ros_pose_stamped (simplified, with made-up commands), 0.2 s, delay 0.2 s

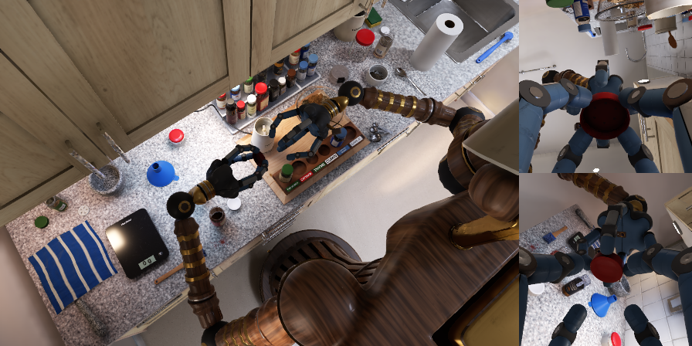R 475 -25 315, 0 98 -18, 99 2 15, 70, tips 0 -45 179, 45 0 179, 0 45 178, -45 0 179. L 487 69 296, 1 -98 -20, 82 12 -56, 48, tips 0 33 179, 33 0 178, -1 -35 178, -34 0 178. Base. Camera 171 337 1333, 25 -23 -94, -60 -80 3
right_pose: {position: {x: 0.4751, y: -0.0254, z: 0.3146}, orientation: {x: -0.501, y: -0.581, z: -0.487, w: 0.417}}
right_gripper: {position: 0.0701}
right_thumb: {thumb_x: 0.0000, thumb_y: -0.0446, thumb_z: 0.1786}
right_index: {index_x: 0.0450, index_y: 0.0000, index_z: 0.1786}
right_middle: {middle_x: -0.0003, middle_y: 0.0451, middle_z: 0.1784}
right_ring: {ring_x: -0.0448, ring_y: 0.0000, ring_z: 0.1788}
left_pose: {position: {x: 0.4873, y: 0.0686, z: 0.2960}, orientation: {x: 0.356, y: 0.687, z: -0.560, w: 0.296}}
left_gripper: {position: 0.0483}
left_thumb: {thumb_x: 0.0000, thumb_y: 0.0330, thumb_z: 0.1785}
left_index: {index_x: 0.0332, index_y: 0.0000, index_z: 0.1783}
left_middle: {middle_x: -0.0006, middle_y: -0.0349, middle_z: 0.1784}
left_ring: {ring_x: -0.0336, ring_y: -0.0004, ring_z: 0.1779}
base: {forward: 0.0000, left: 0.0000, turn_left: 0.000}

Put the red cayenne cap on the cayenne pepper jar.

right_pose: {position: {x: 0.4797, y: 0.0107, z: 0.3296}, orientation: {x: -0.428, y: -0.562, z: -0.564, w: 0.428}}
right_gripper: {position: 0.0699}
right_thumb: {thumb_x: 0.0000, thumb_y: -0.0444, thumb_z: 0.1786}
right_index: {index_x: 0.0451, index_y: 0.0000, index_z: 0.1786}
right_middle: {middle_x: -0.0003, middle_y: 0.0452, middle_z: 0.1784}
right_ring: {ring_x: -0.0449, ring_y: 0.0000, ring_z: 0.1787}
left_pose: {position: {x: 0.4830, y: 0.0630, z: 0.3289}, orientation: {x: 0.357, y: 0.611, z: -0.611, w: 0.355}}
left_gripper: {position: 0.0336}
left_thumb: {thumb_x: 0.0000, thumb_y: 0.0187, thumb_z: 0.1725}
left_index: {index_x: 0.0121, index_y: 0.0003, index_z: 0.1685}
left_middle: {middle_x: 0.0000, middle_y: -0.0132, middle_z: 0.1686}
left_ring: {ring_x: -0.0155, ring_y: 0.0005, ring_z: 0.1699}
base: {forward: 0.0002, left: 0.0000, turn_left: 0.000}
